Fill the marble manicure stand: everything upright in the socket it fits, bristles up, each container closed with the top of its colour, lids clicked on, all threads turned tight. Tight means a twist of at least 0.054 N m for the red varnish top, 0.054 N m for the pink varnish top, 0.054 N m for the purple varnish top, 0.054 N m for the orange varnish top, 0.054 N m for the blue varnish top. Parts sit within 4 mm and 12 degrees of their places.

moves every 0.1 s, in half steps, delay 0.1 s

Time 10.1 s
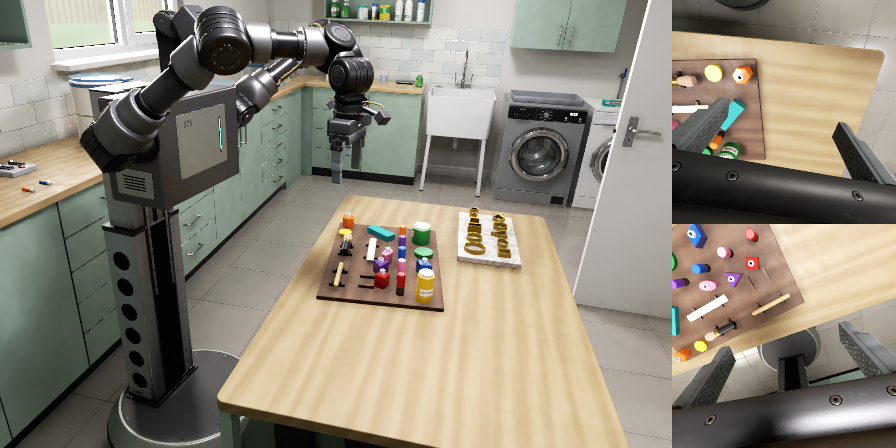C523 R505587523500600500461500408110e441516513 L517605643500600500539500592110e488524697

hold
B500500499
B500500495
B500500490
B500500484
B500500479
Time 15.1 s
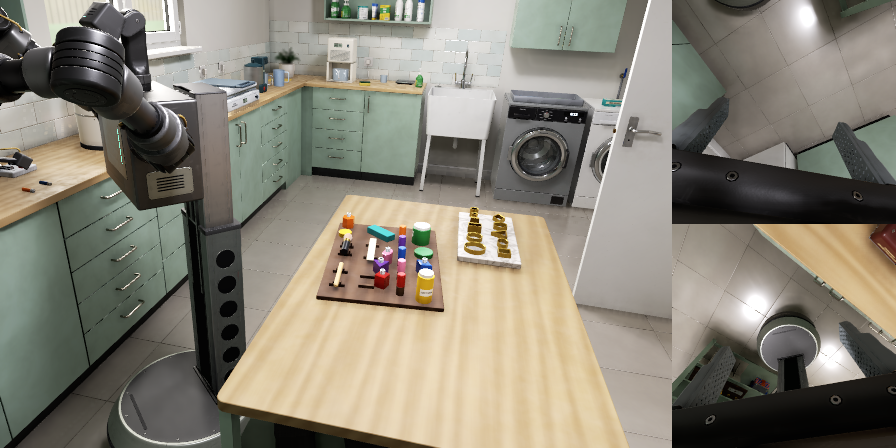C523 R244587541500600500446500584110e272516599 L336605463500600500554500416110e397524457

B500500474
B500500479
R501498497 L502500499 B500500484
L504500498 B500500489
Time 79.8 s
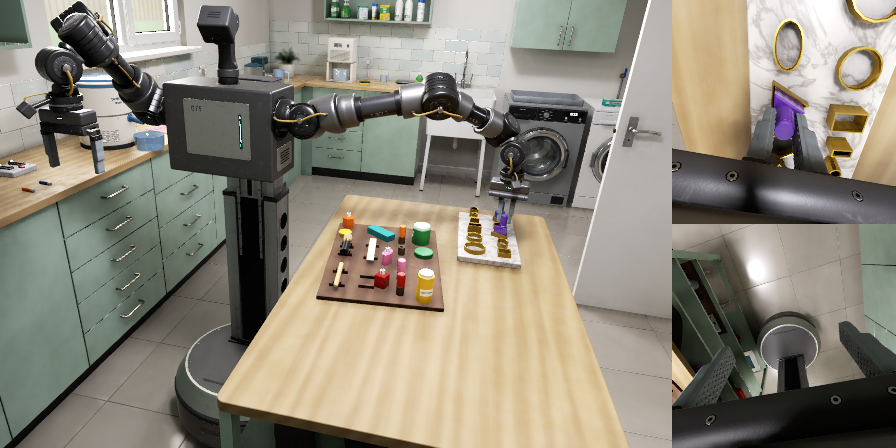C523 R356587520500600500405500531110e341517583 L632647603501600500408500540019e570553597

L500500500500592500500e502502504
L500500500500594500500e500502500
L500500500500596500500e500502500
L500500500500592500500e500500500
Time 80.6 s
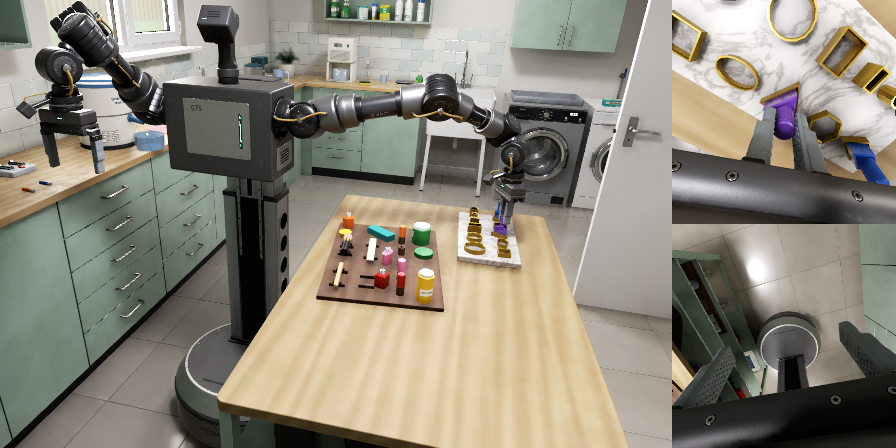C523 R356586520500600500405500531110e341517583 L632647603500600500492500600021e570554598

hold
L498498501500492500500
L498498501500452500500
L500498500500410500500
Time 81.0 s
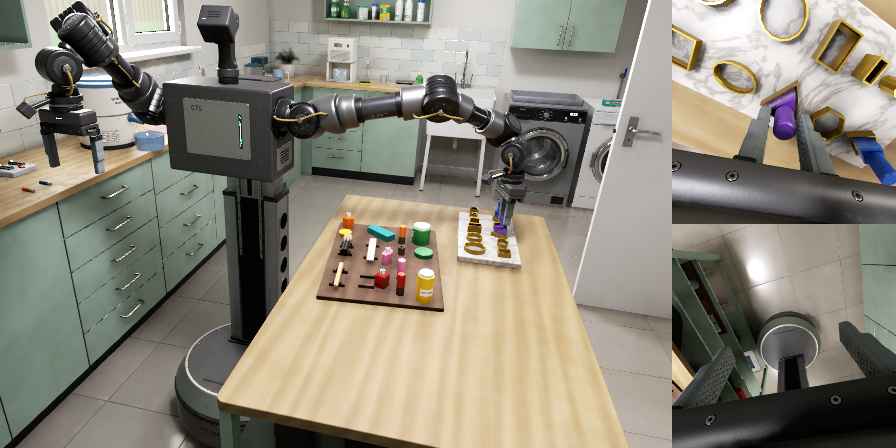C523 R356587520500600500405500531110e341517583 L632647603500600500496500600028e570554598

L500498500500382500500
L498498501500378500500
L498500501500376500500
L500500500500378500500
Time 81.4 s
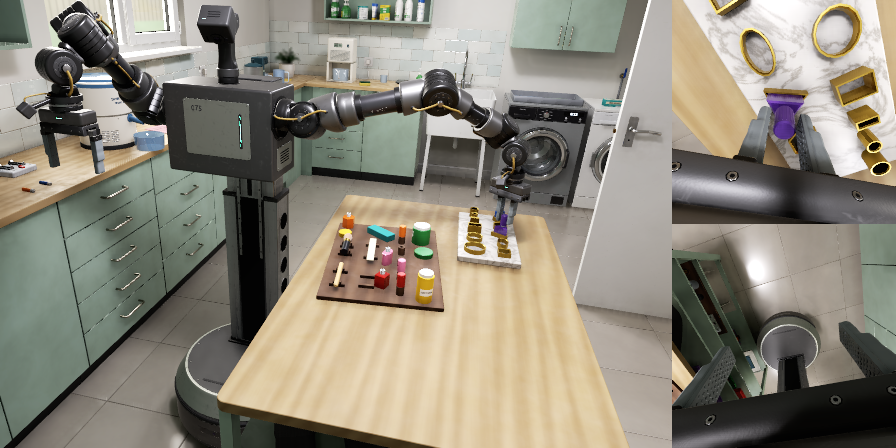C523 R356587520500600500405500531110e341517583 L632647603500600500432500574028e569550600

L500500500500376500500
L500498500500376500500
L498500501500378500500
L498498501502378499500
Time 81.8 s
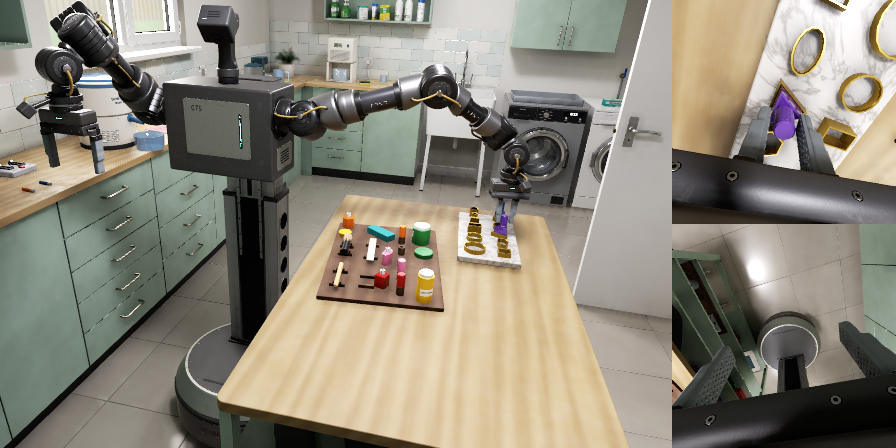C523 R356587520500600500405500531110e341517583 L632647603500600499400500499028e569547605

L498498501502378499500
L500500500500378500500
L500500500500376500500
L500500500500378500500
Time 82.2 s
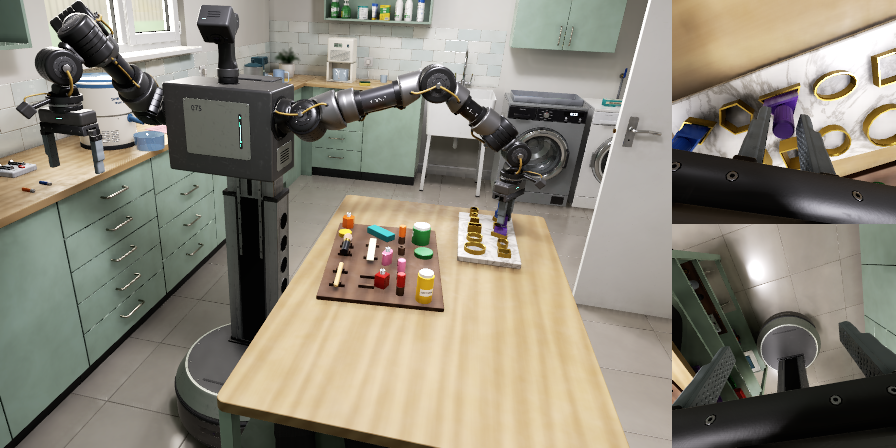C523 R356587520500600500405500531110e341517583 L632647603500600500434500425028e569546609

L500500500500376500500
L500498500500378500500
L500498500500378500500
L500500500500378500500
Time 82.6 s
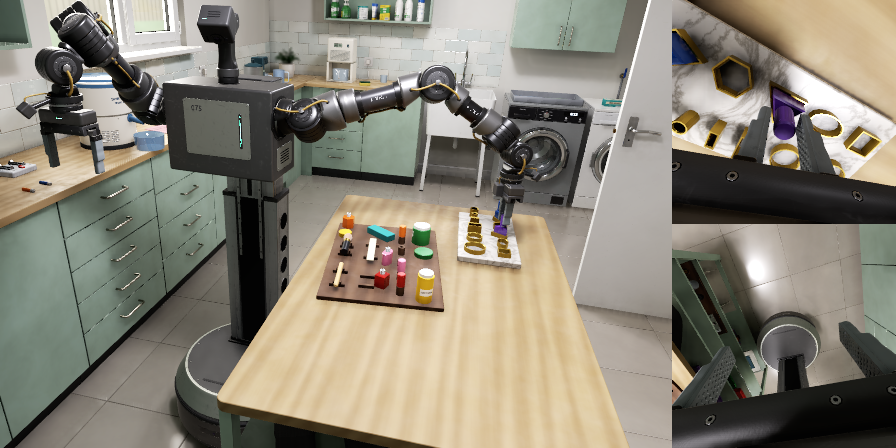C523 R356587520500600500405500531110e341517583 L632647603500600500513500401028e570548614

L500500500500378500500
L500500500501382502500
L500500500501400502500
L499500498501426502488
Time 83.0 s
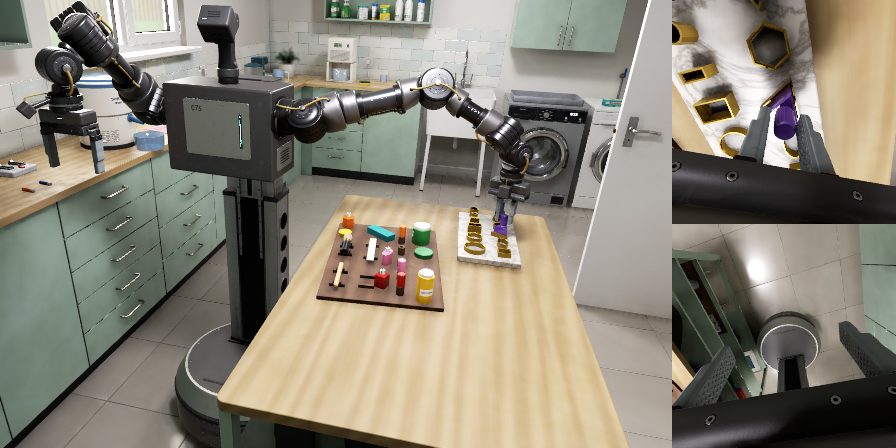C523 R356586520500600500405500531110e341517583 L632647603500600500582500442028e571551618

L500500500500458500500
hold
hold
L498500501502508499500
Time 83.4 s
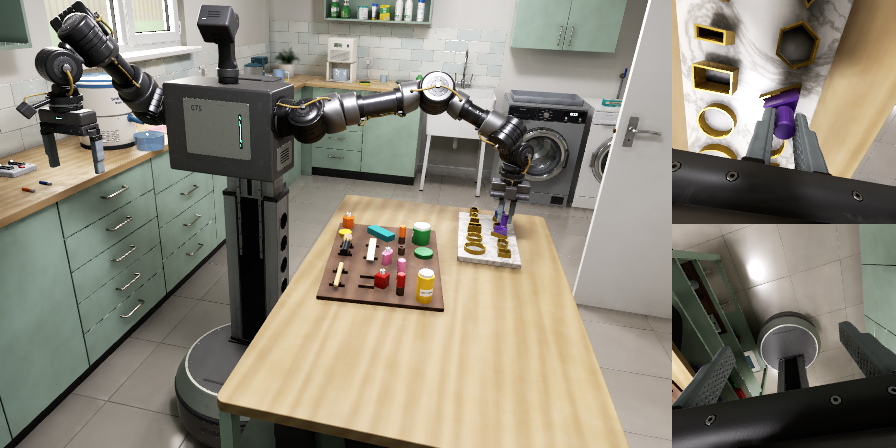C523 R356587520500600500405500531110e341517583 L632647603500600500597500474019e572554619

L500500500502548499500
L500500500500590500500
L500502500500618500500
L498502501500624500500
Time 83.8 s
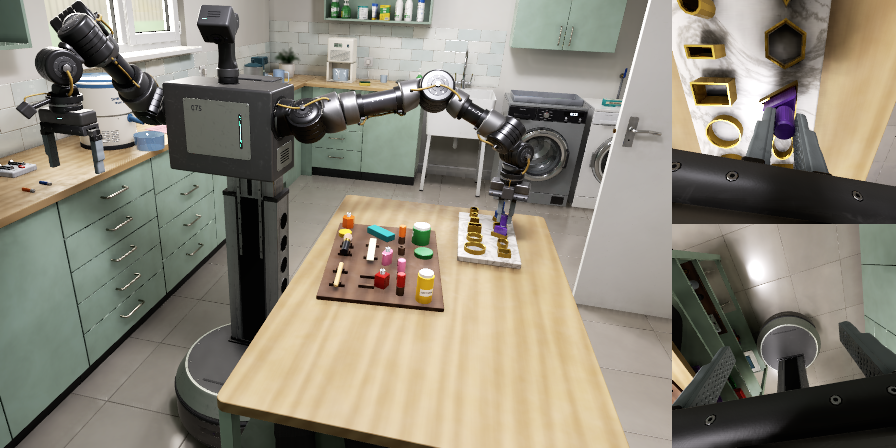C523 R356587520500600500405500531110e341517583 L632647603500600500585500447019e571552618

L500502500500624500500
L500502500500624500500
L500502500500622500500
L500502500500624500500
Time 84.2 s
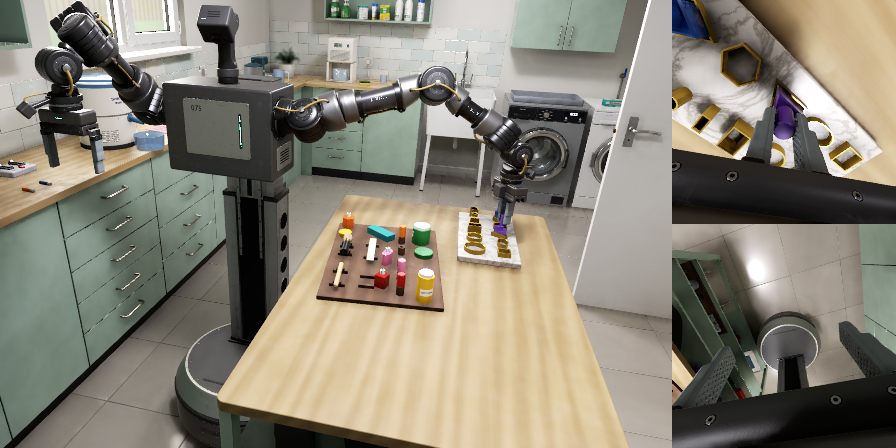C523 R356587520500600500405500531110e341517583 L632647603500600500517500402019e570548614

L500500500500624500500
L500500500500624500500
L500502500500622500500
L500500500500624500500
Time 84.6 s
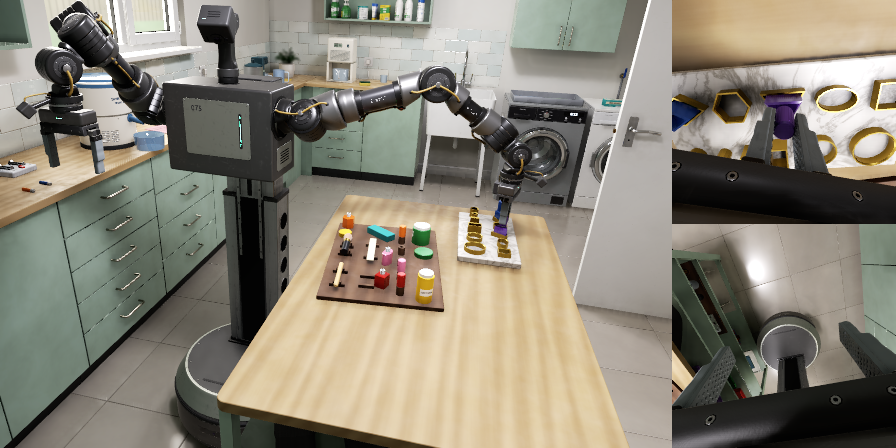C523 R356587520500600500405500531110e341517583 L632647603500600500438500421019e569546609

L500500500500624500500
L500502500500622500500
L500502500498622501500
L500500500500622500500
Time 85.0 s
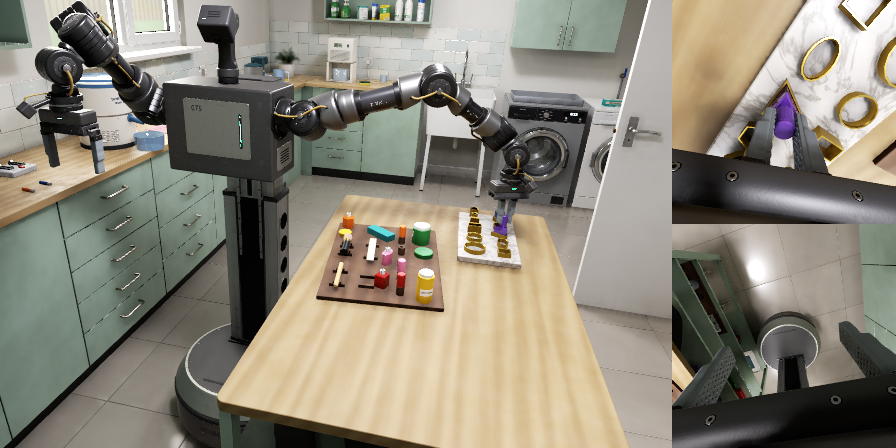C523 R356586520500600500405500531110e341517583 L632647603500600500400500494019e569547604

L500500500500624500500
L500500500500622500500
L500502500500624500500
L500502500500618500500
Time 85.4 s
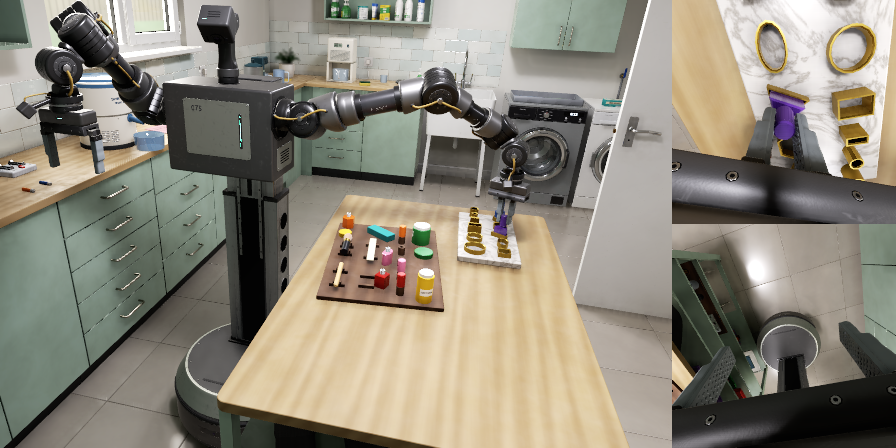C523 R356587520500600500405500531110e341517583 L632647603500600500422500563019e569550600

L500502500500600500500
L500500500501574502500
L500500500500540500500
L500500500500516500500
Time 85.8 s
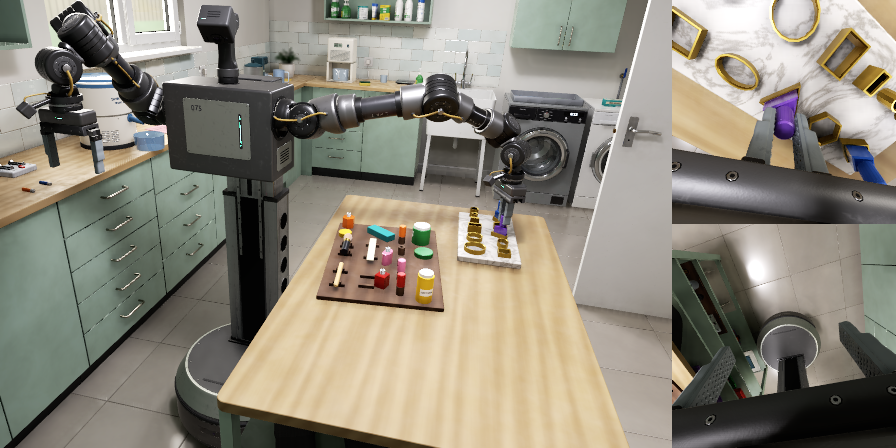C523 R356587520500600500405500531110e341517583 L632647603500600500490500599019e570554598

hold
hold
hold
L500500500500500500510
L500500500500500500509
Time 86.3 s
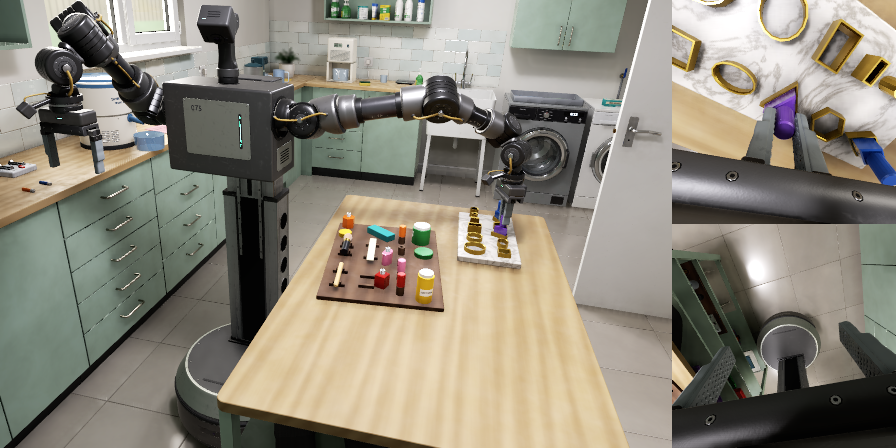C523 R356587520500600500405500531110e341517583 L632647603500600500497500600019e570555598

hold
hold
L498500501500474500500
L498498501500430500500
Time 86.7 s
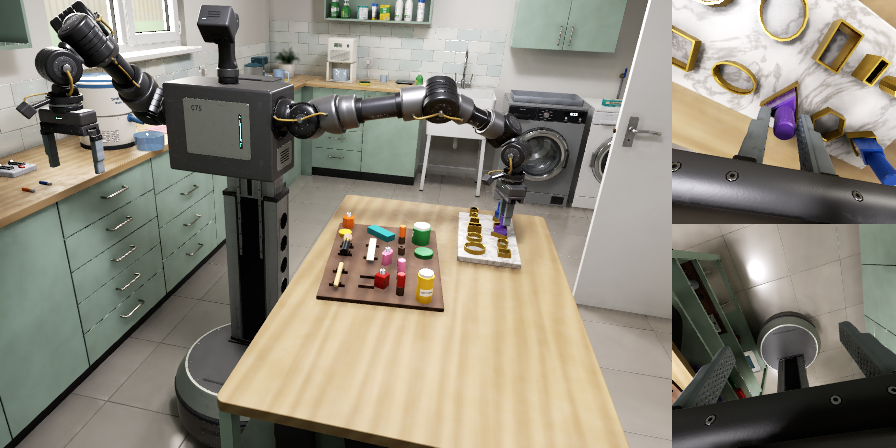C523 R356587520500600500405500531110e341517583 L632648603500600500497500600028e570555598

L500498500500394500500
L500498500500380500500
L500498500500378500500
L498498501500376500500
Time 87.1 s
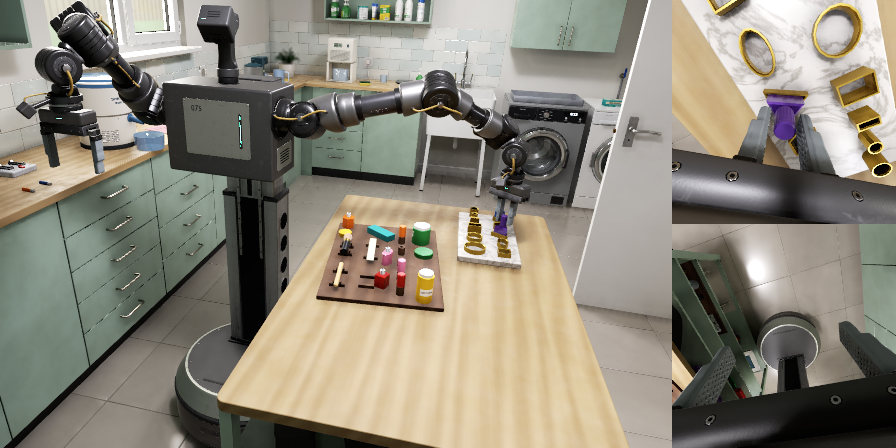C523 R356587520500600500405500531110e341517583 L632647603500600500433500574028e570551600

L500498500500376500500
L498500501500378500500
L500500500502378499500
L498500501502376499500
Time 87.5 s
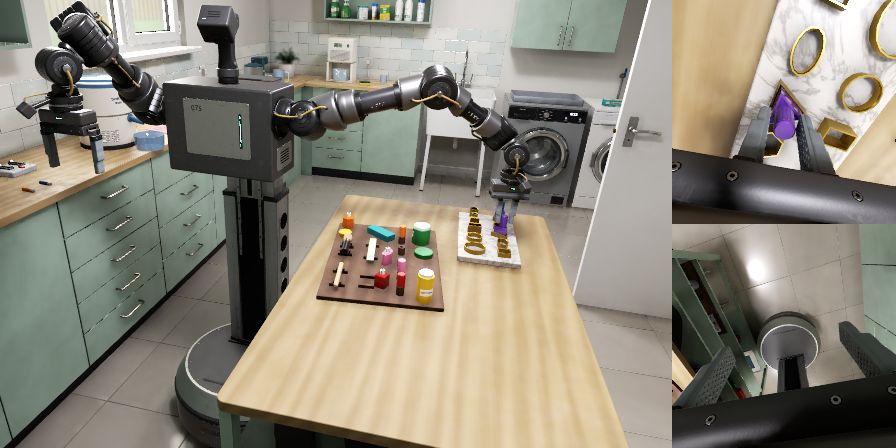C523 R356587520500600500405500531110e341517583 L632647603500600499400500510028e569548604

L500498500502376499500
L500498500500376500500
L500500500500378500500
L500500500500376500500
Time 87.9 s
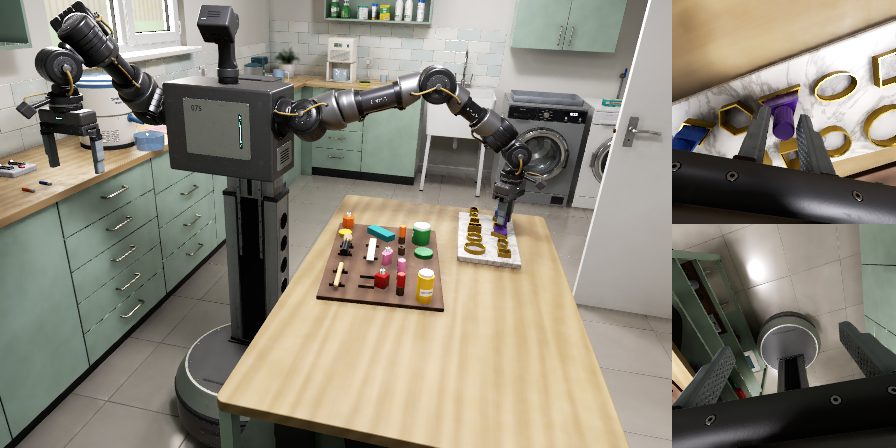C523 R356587520500600500405500531110e341517583 L632647603500600500435500424028e569546609

L500500500502378499500
L500500500502378499500
L500500500500378500500
L500500500500378500500
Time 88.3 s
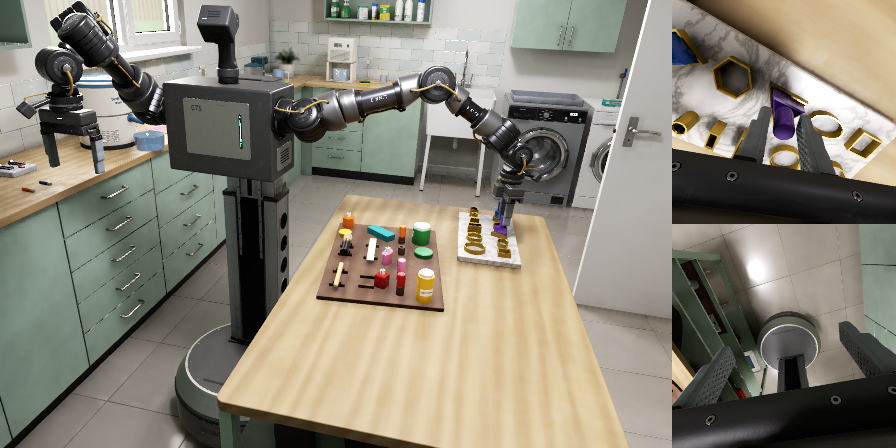C523 R356587520500600500405500531110e341517583 L632647603500600500513500401028e570548613

L498498501500376500500
L500498500500376500500
L500500500500390500500
L500500500501414502500
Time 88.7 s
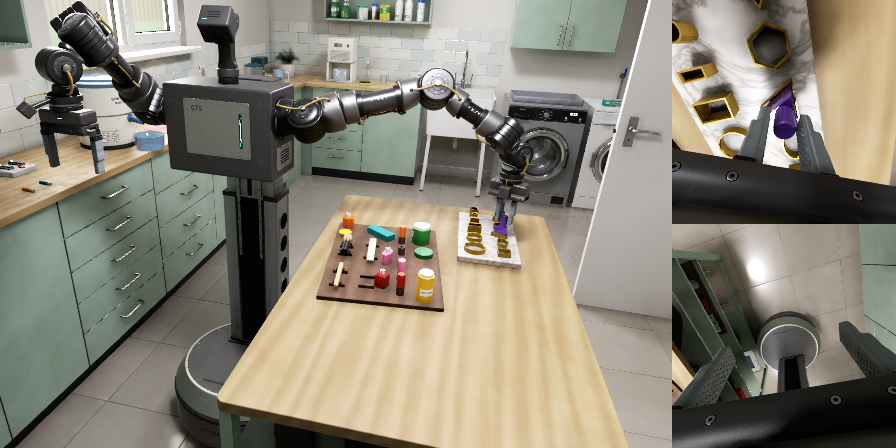C523 R356587520500600500405500531110e341517583 L632647603500600500582500443028e571551618

L497500499501444502488
L500500500500472500500
hold
hold
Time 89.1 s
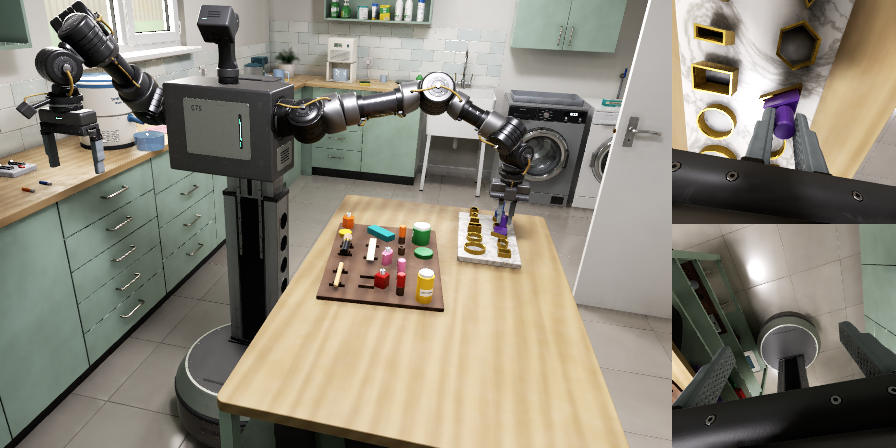C523 R356587520500600500405500531110e341517583 L632647603500600500597500474020e572554619

L500500500500526500500
L500500500500572500500
L498500501502608499500
L498500501502622499500
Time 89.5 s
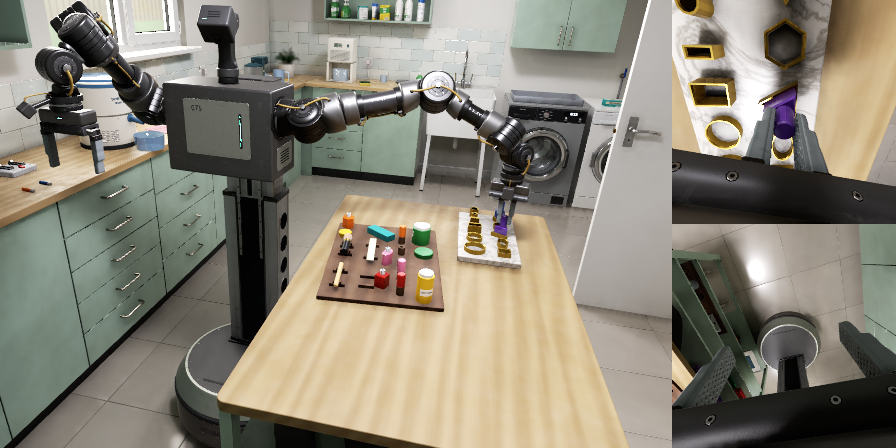C523 R356586520500600500405500531110e341517583 L632647603500600500585500447020e571553618

L500500500500624500500
L500500500500622500500
L500500500500624500500
L500500500500622500500
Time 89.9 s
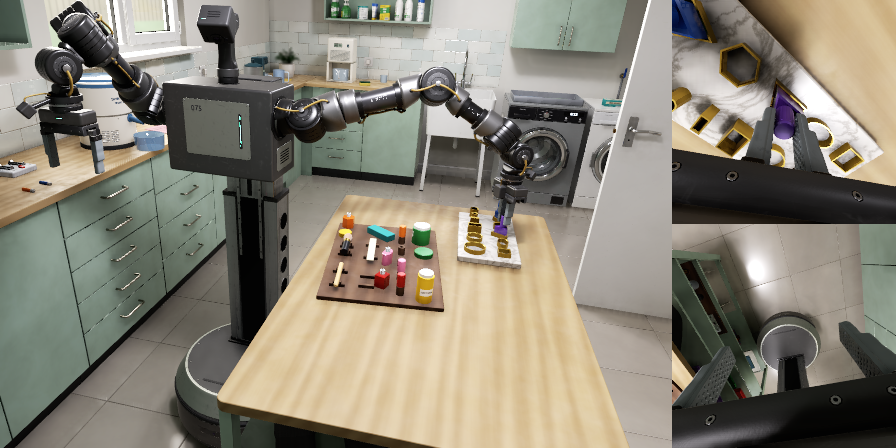C523 R356587520500600500405500531110e341517583 L632648603500600501517501401020e570549614

L501500502500622500500
L500500500497624499500
L500500500498622501500
L500500500500622500500
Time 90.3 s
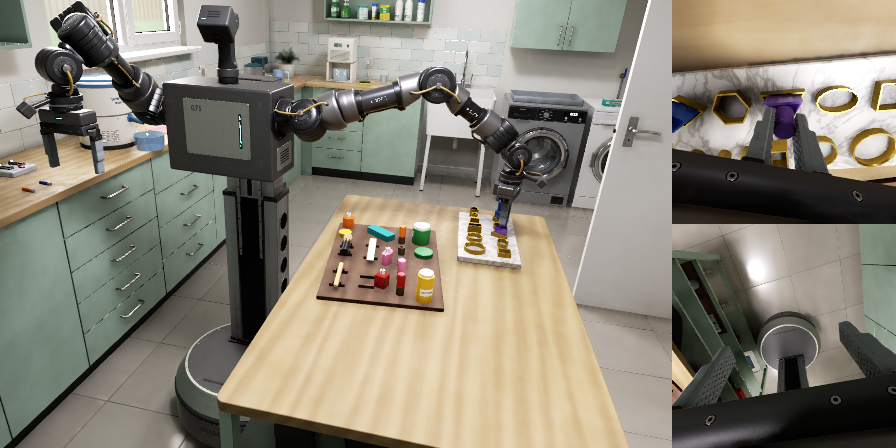C523 R356587520500600500405500531110e341517583 L632648603500600500438500422020e569547610

L500500500500624500500
L500500500500624500500
L500500500500622500500
L500500500500624500500
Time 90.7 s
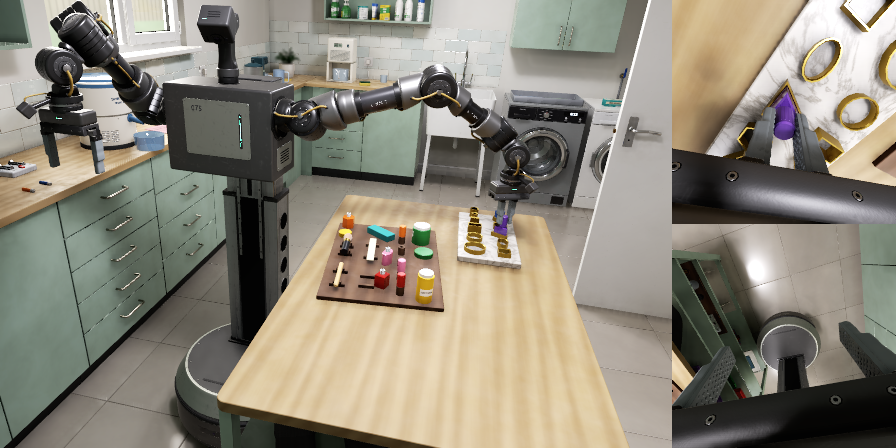C523 R356587520500600500405500531110e341517583 L632648603500600500400500494020e569547605

L500500500498624501500
L500500500500624500500
L500500500500622500500
L501500502500624500500
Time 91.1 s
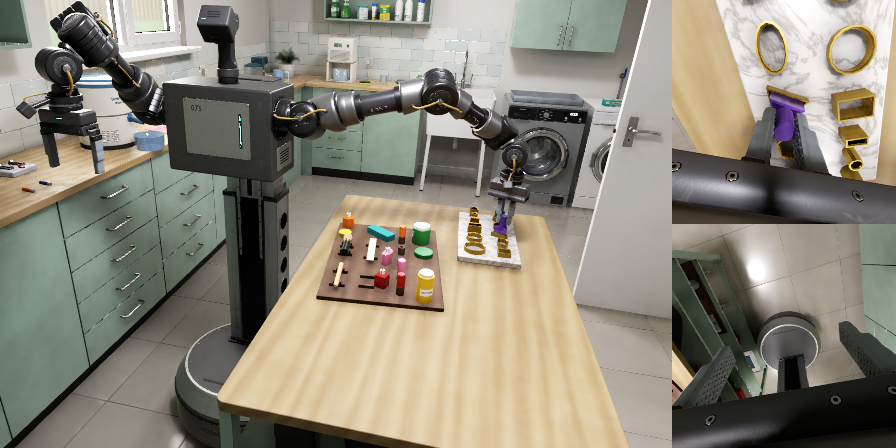C523 R356586520500600500405500531110e341517583 L632648603500600500429500570019e569550601

L502500499498612501500
L502502499500590500500
L500502500500556500500
L500502500500528500500
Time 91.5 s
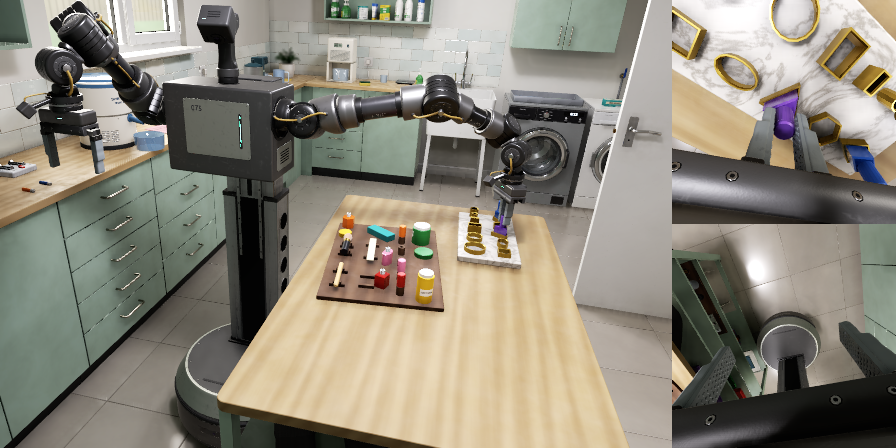C523 R356586520500600500405500531110e341517583 L632648603500600500491500600020e570554598

hold
hold
L500500500500498500513
hold
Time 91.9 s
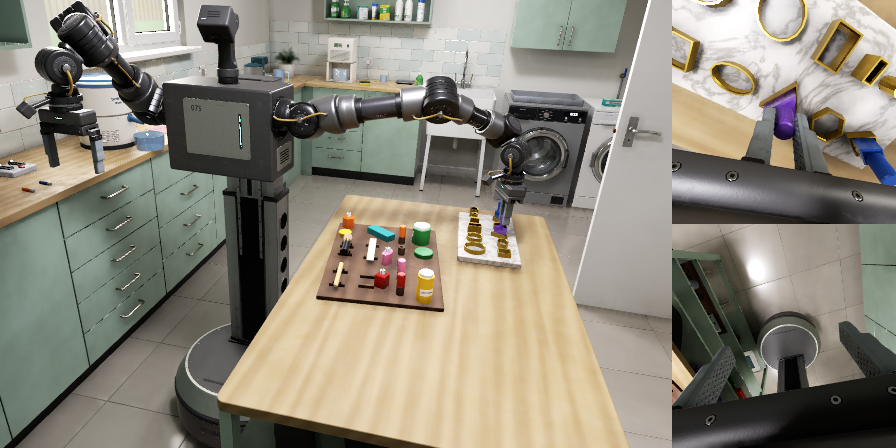C523 R356587520500600500405500531110e341517583 L632648603500600500498500600020e570555598

hold
L500500500
L498498501
L498488501
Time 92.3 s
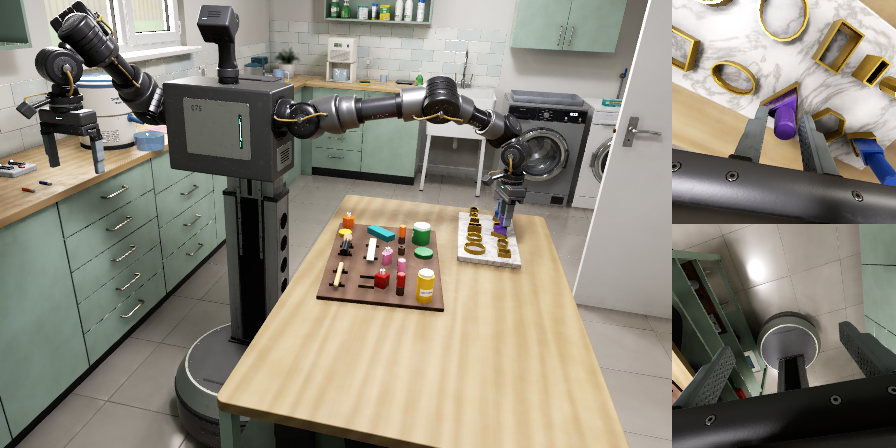C523 R356587520500600500405500531110e341517583 L632648603500600500497500600033e570555597

L497472499
L491454496500492500500
L479442491500480500493
L452448479500456500500
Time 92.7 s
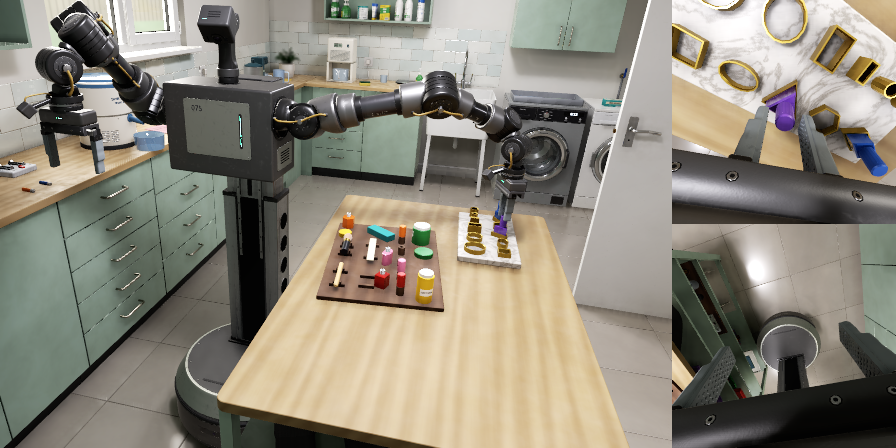C523 R356586520500600500405500531110e341517583 L631642603500600500494500600033e569552597

L426462465500432500500e451416440
L405482456500416500500
L399492453498410501500
L397498454498406501500
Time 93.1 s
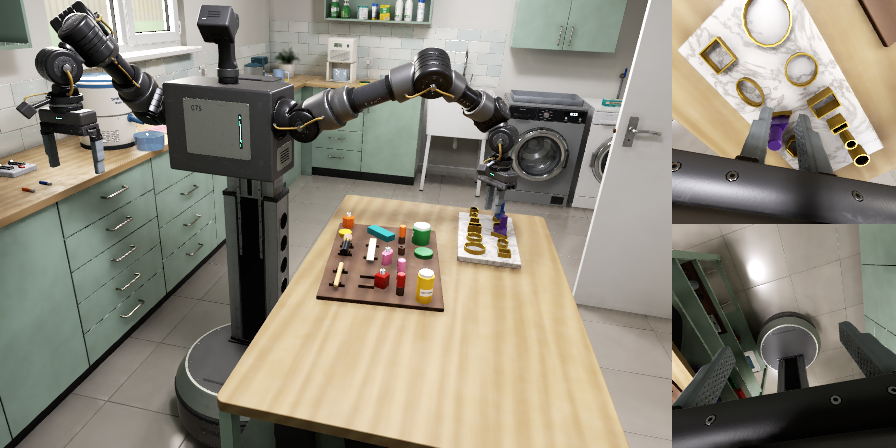C523 R356587520500600500405500531110e341517583 L616636596500600500449500586026e561536586

L400500455500406500500
L400500455501406502500
L399498453501408502500
L397498454498406501500
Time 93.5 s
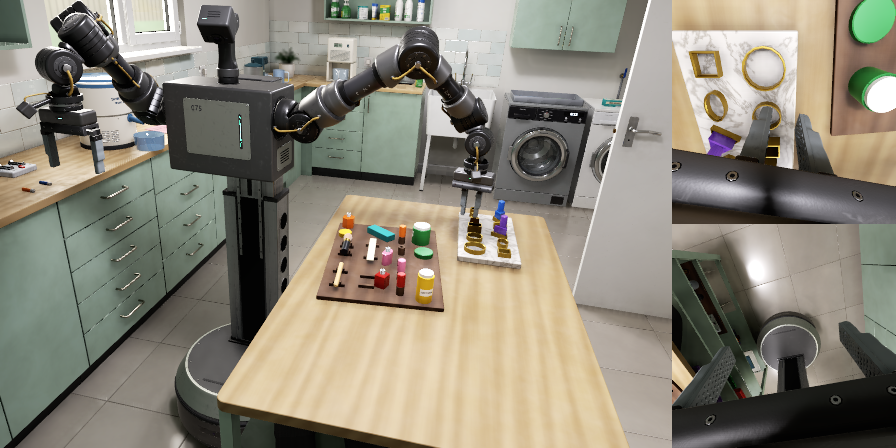C523 R356586520500600500405500531110e341517583 L597636587500600500408500539026e550524579

L398498455500406500500e449456482
L398500455500406500500e449462482
L399500453501406502500e450466479
L399500453498406501500e454470482
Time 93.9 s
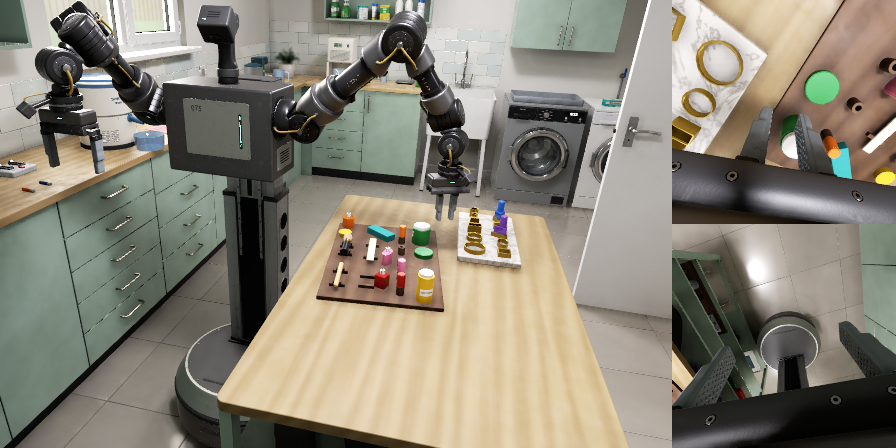C523 R356587520500600500405500531110e341517583 L577636578501600500403501476026e539514575

L399502453498406501500e454474478
L400514455500406500500e459488470
L401528456501406502500e479498478
L400542455501406502500e509508500
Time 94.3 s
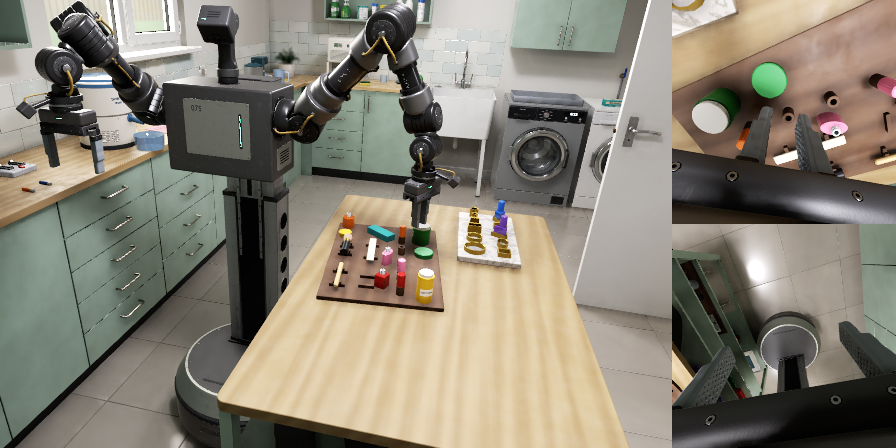C523 R356587520500600500405500531110e341517583 L557637569501600500436501423026e530510571

L405546456498412501500e537520514
L426540465498430501500e541526512
L448528476500450500500e531524503
L473514488500472500500e516516500
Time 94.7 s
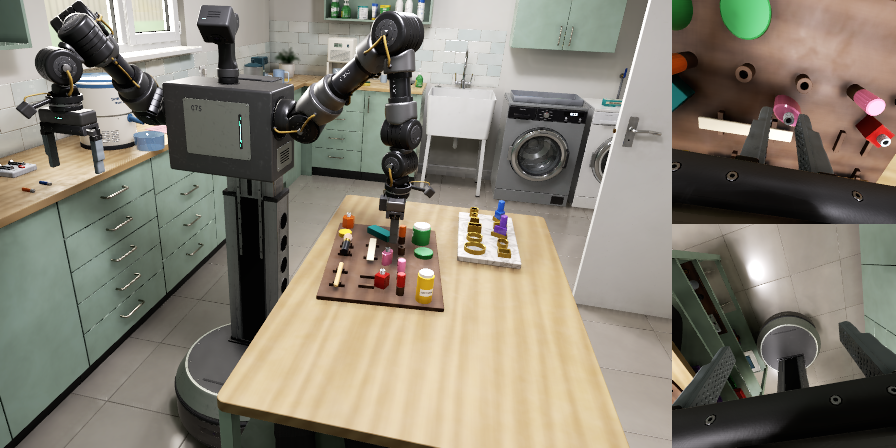C523 R356586520500600500405500531110e341517583 L540645561500600500485500401026e534513571

L487504493
hold
hold
hold
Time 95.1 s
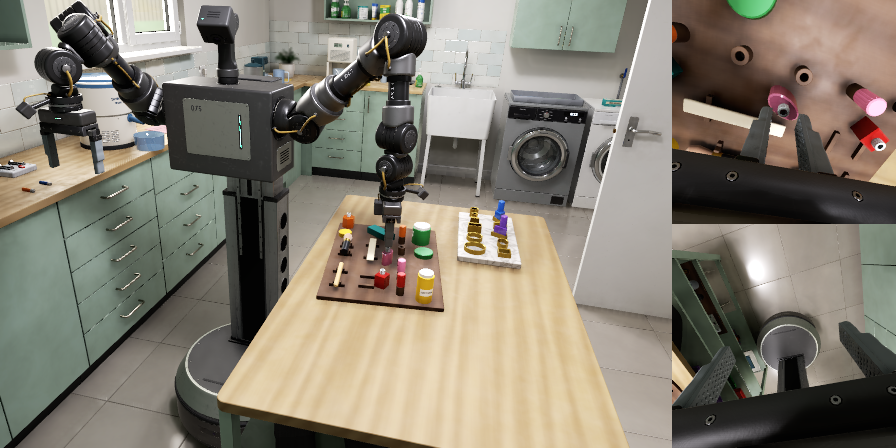C523 R356587520500600500405500531110e341517583 L538647560500600500493500400026e536515571

L501506502e511506503
L500512500e520514507
L500520500e529522507
L500524500e527526503
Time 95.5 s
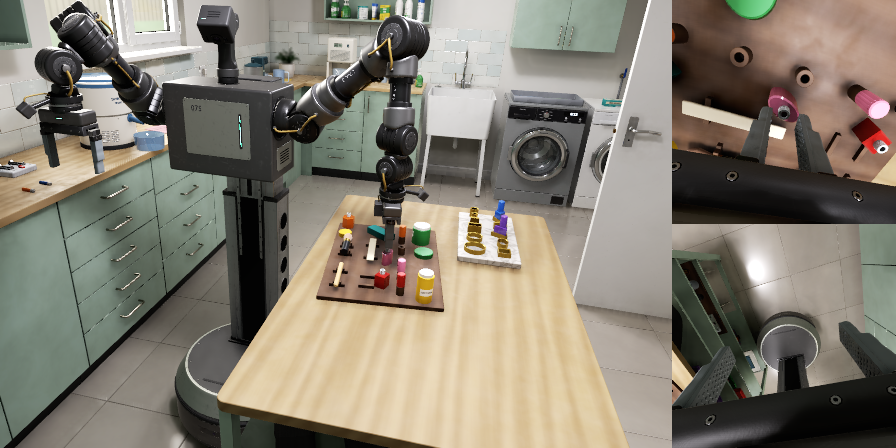C523 R356587520500600500405500531110e341517583 L538648560500600500493500400026e538516571

L501520502e521522500
L500514500
hold
hold
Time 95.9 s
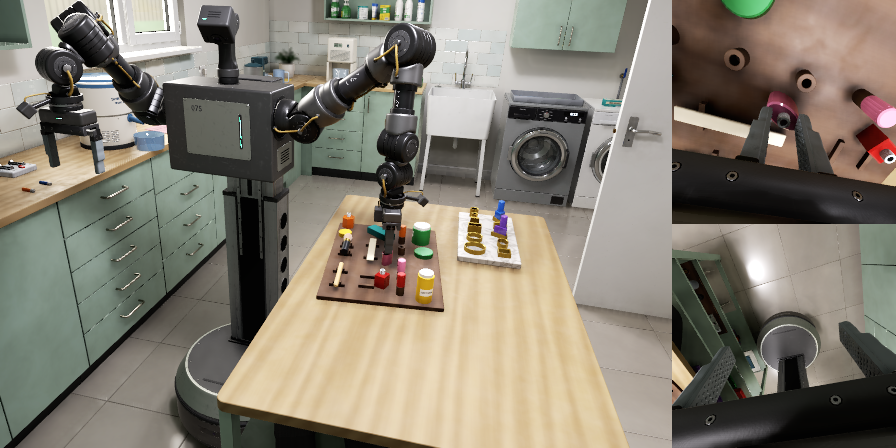C523 R356586520500600500405500531110e341517583 L538652560500600500493500400026e542520572

hold
L500500500500500500474
hold
hold
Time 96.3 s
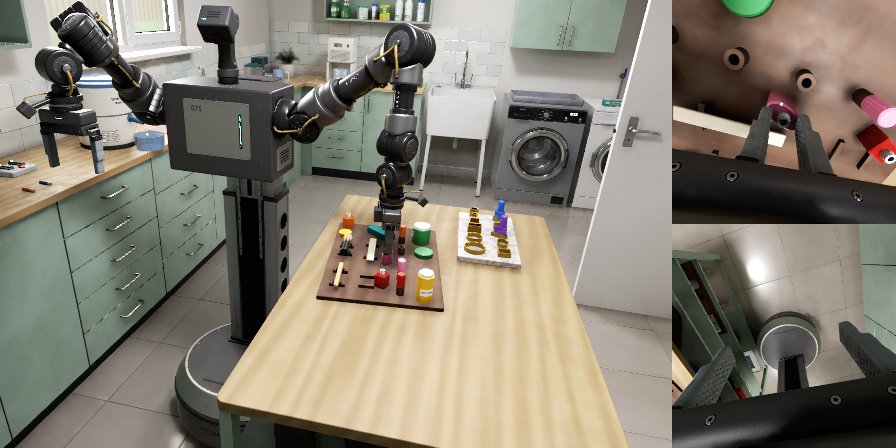C523 R356587520500600500405500531110e341517583 L538652559500600500493500400019e542520572

hold
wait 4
L499488503
L501474502
L508450502
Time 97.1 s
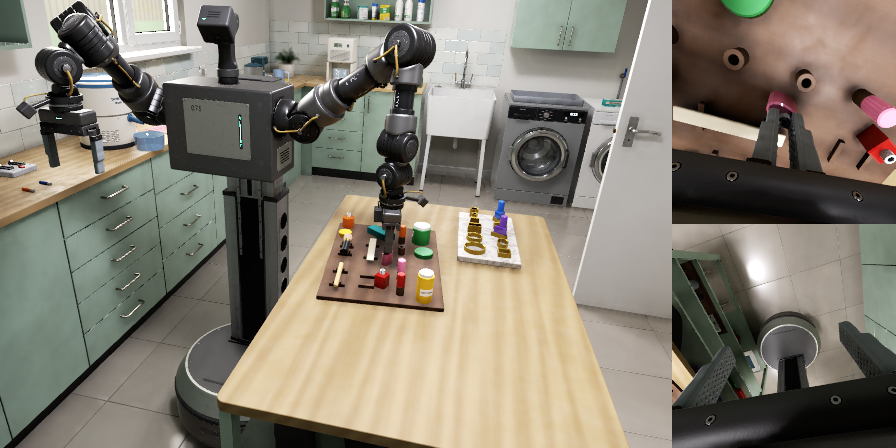C523 R356587520500600500405500531110e341517583 L538651560500600500493500400012e542520572

L522438506500498500500e491452562
L551446518500494500500e507464576
L584466529500490500500e520484569
L611486535500488500500e525500550
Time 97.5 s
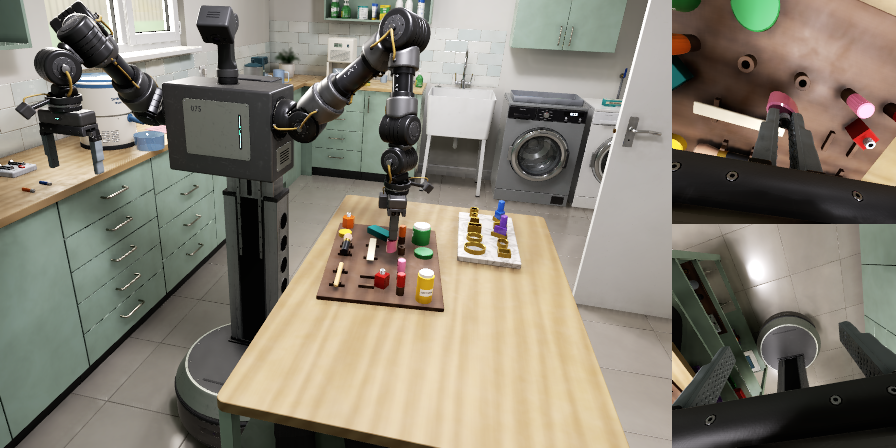C523 R356587520500600500405500531110e341517583 L542641561500600500495500400012e541512582

L622498536500488500500e529510541
L625502537502486499500
L626500538502486499500
L624498539499486498500
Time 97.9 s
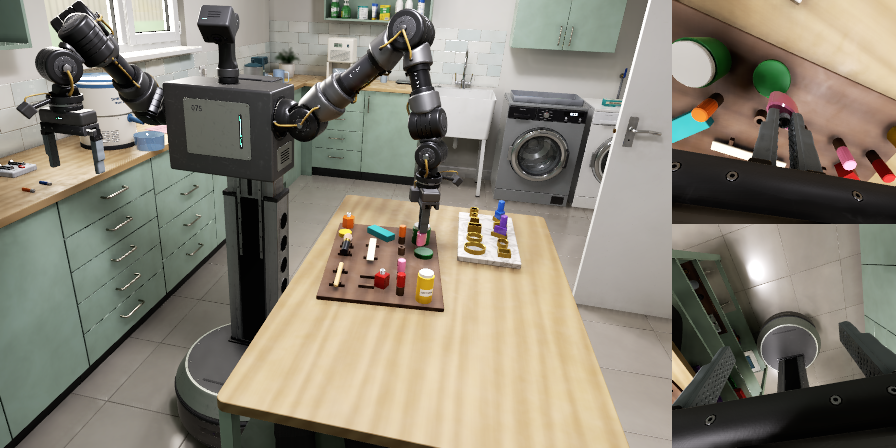C523 R356587520500600500405500531110e341517583 L565640568499600500503500400012e546513591

L625498541499486498500
L624500539499486498500
L624500539502486499500
L625500537502488499500
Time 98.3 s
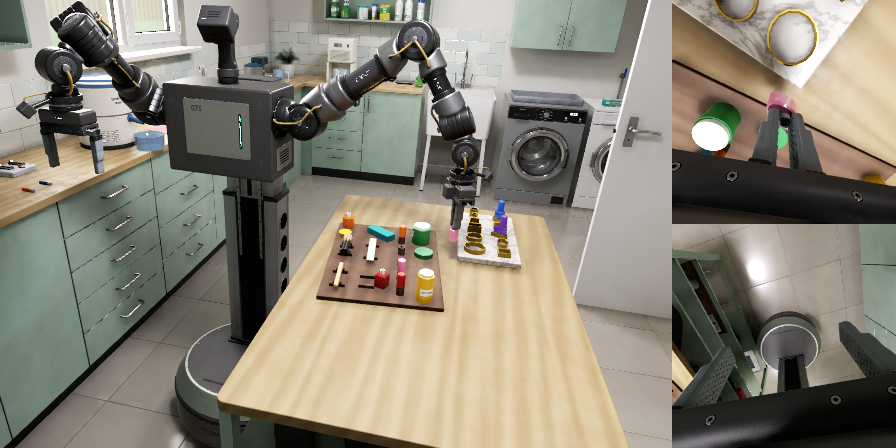C523 R356586520500600500405500531110e341517583 L589639576500600500513500401012e553519596

L623500537502488499500
L621504538499486498500
L613508536499488498500
L591514528499490498500
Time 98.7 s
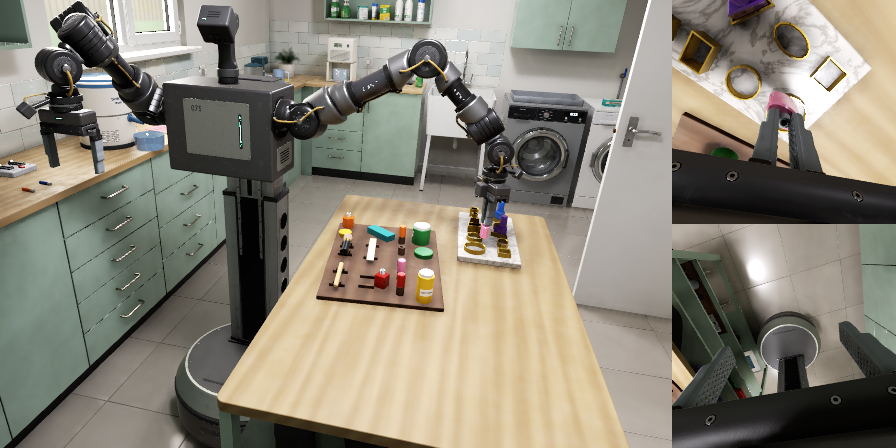C523 R356587520500600500405500531110e341517583 L614640583499600500522501402012e561530599

L561516519501494497500
L530510509501496497500
L508502502
L500498500
